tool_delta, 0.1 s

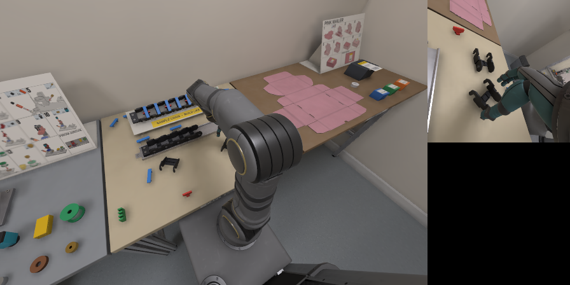R 59 460 393, 0 100 0, 95 0 -30, 70, tips 12 -2 105, 18 80 105, 3 81 105. Base. Head -27 52. Camera 1375, 0 78 62, 100 0 0

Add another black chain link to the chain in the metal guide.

R499513502500499521499i500500500m500500500 B500500500
